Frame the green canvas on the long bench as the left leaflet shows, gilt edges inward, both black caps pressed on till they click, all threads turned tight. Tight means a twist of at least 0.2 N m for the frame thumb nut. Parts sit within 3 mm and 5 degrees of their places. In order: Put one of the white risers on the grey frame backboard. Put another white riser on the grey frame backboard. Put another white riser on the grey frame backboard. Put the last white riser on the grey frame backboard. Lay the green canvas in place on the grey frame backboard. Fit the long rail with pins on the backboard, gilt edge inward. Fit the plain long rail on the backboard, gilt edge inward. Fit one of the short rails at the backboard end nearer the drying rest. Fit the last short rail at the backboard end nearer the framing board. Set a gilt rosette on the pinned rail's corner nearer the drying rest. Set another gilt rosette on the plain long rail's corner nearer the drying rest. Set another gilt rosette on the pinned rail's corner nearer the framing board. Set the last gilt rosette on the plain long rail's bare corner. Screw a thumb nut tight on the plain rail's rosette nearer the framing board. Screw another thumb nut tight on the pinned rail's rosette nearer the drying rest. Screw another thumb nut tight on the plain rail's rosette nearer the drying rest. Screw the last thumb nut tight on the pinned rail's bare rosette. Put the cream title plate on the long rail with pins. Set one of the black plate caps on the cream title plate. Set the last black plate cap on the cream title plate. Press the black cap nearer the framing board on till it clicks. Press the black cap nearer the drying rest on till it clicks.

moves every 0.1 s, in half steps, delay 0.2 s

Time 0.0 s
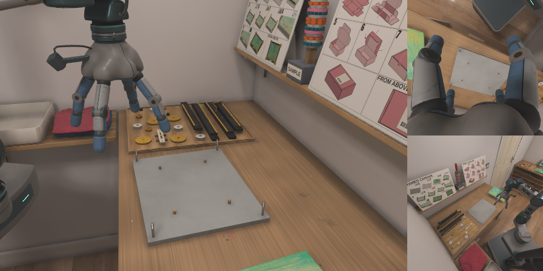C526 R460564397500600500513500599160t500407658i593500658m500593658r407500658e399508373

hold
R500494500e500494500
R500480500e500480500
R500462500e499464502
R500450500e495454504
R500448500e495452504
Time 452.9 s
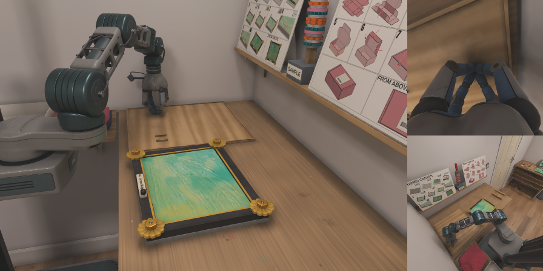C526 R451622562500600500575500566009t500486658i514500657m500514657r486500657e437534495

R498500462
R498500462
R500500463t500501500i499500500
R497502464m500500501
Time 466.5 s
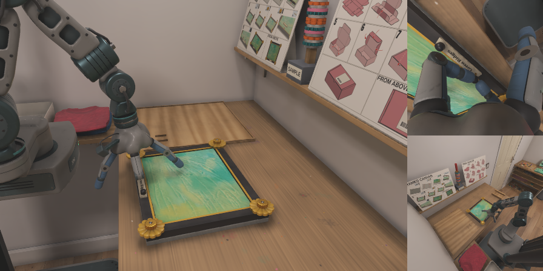C526 R459620434512599504471500596009t500486627i610500648m500514627r389500648e413499408

hold
hold
R500504500498498499500
R500508500
R500510500
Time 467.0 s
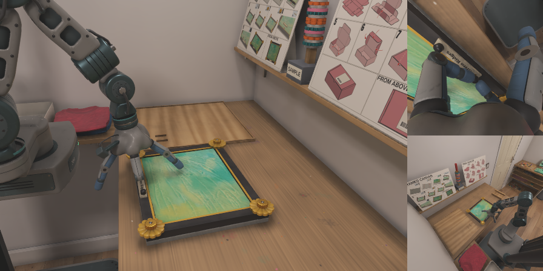C526 R459621434513599504471500596009t500486627i611500648m500514627r389500648e413500408

R498510499
hold
R500502500
hold
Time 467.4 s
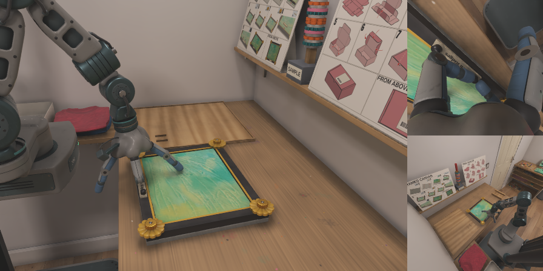C526 R459623434513599503470501595009t500486627i611500648m500514627r389500648e414500409

hold
hold
Rt500501500m500499499
Rt500501500m500501500
Rt500498500m500502500
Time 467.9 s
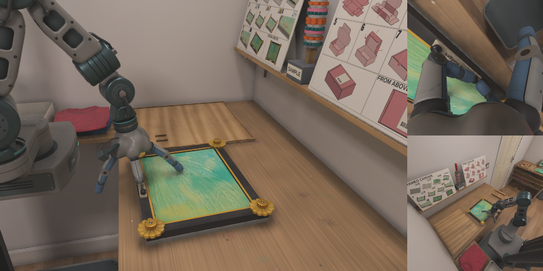C526 R459623434513599503470501595009t500486627i611500648m500514627r389500648e414500409

Rt500495500m500504500
Rt500493500i504500498m500505500r496500498
Rt500495500i508500494r492500494
Rt500498500i510500493r491500493
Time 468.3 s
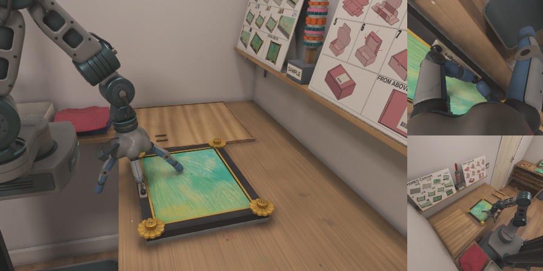C526 R459623434513599503470501595016t500483627i611500648m500517627r389500648e414500409

Ri508500493r492500493
R500490500r494500495
R500470500i503500497
R500452500i502500498
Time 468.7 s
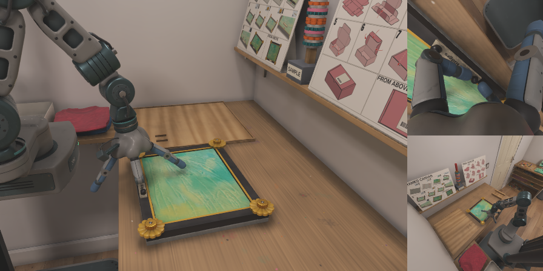C526 R459622434513599503470501595022t500479627i622500640m500521627r378500640e414500409

R500442500r499500499
R500446500
R500458500
R500476500
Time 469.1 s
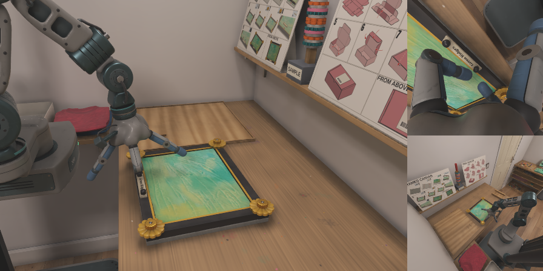C526 R459611434513599504470501595022t500479627i623500639m500521627r376500638e406497404

R502490501
hold
hold
hold
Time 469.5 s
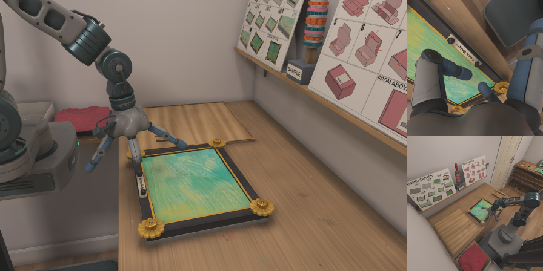C526 R459608434513599503470501595022t500479627i624500639m500521627r376500638e404497403

hold
Rt500503503i496500503m500500504r504500504
Rt500515513i479500516m500500517r525500518
Rt500529517i439500529m500505532r561500530
Rt500539511i417500525m500505533r583500525
Rt500536499i425500513m500503522r573500512
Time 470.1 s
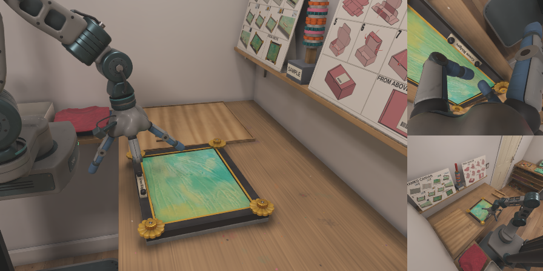C526 R459608434513599503470501595013t500489638i611500649m500521639r390500649e404497403

hold
Rt500511494
Rt500503498i496500499m500496499r509500498
Rt500499500i493500493m500486492r514500492
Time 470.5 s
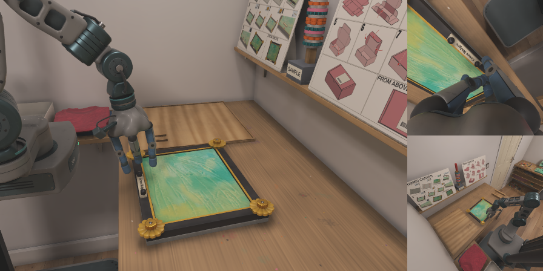C526 R459608434513599503470501595000t500522648i531500669m500533669r469500669e404497403

Rt500490505i492500479m500487479r509500480
Rt500481509i491500463m500490462r504500464
Rt500481509i499500463m500493465r497500465
Rt500484507i503500479m500494471r495500476
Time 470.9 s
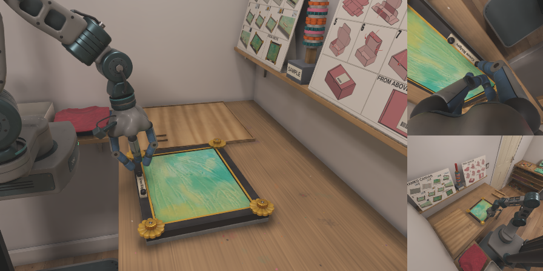C526 R459608434513599503470501595000t500515650i517500650m500529655r484500649e404497403

Rt500494502i504500492m500501490r500500487
Rt500497501i503500497m500501496r498500496
Ri501500496m500499496r499500498
R499500502495508502500i500500496
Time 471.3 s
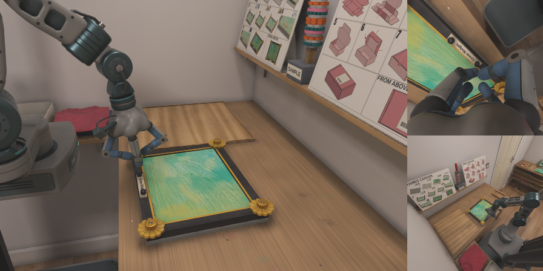C526 R459608434513599503470501595004t500500657i521500628m500523628r481500625e404497403

R501498503488524505500
R502498505480536507500
R502500505477542508500t500501500
R500500504476542510500
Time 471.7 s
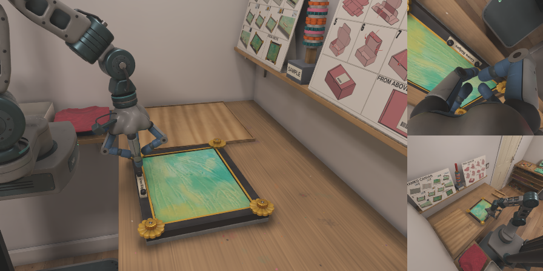C526 R459608434510599494484507599003t500499658i521500624m500521624r480500624e408497406

R501498503476542510500
R503498504477542508500
R503500504477542508500e539520545
R501500503476542510500
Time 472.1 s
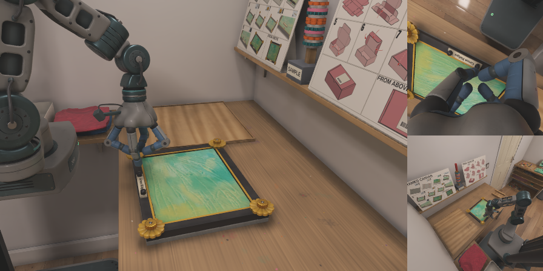C526 R459608434499597477514523596002t500500658i521500624m500521624r480500624e417499414

R501502503476542510500
R503512504482534508500
R502528501488522505500
R498534499492512502500
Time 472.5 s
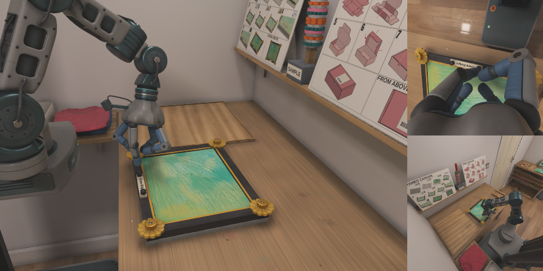C526 R459608435484592464538539584002t500500658i521500624m500521624r480500624e426504423

R500528500
R500522500500502500500
R500518500
R500524500
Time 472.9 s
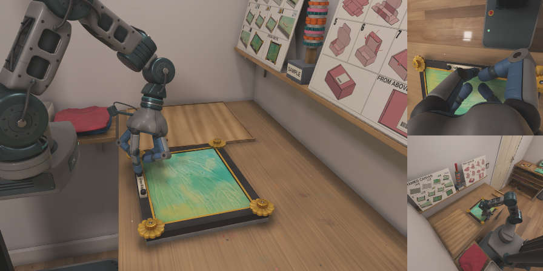C526 R459614434480590462542543580003t500499658i521500624m500521624r480500624e430507426

R502530501
R503530499t500502499
hold
Rt500503499
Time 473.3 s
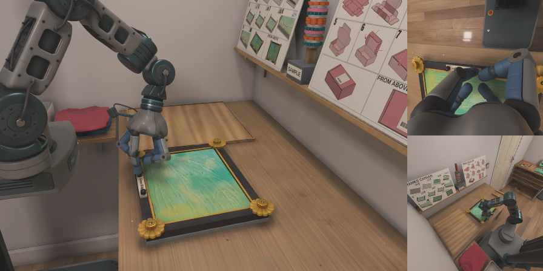C526 R459615435480590462543543579004t500498658i521500624m500521624r480500624e431507427

hold
Rt500504499
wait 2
R501506498t500505498
R502482497
R505466482t500505498
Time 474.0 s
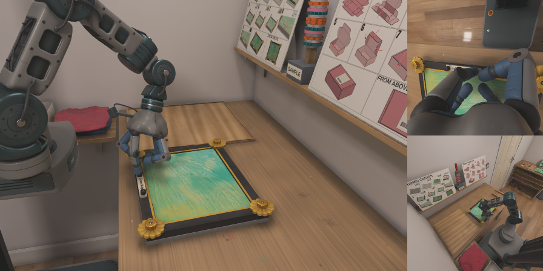C526 R459614435480590462543543579003t500499658i521500624m500521624r480500624e431507427

R511458465t500501499
R518472444t500498501
R524490429t500497501
R524504424
